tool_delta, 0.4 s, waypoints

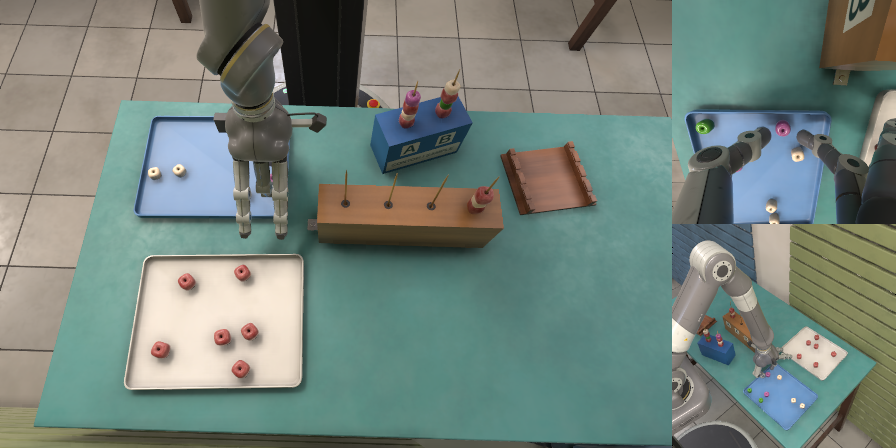R -111 663 366, 0 100 -5, -3 -5 -100, 34, tips 0 -29 176, 30 125 157, 0 27 178, -30 125 157. Base. Camera 1512, 1 93 37, 100 -1 0

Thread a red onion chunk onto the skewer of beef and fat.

R500501522500500498499t500500500i500500500m500499500r500500500 B501500500
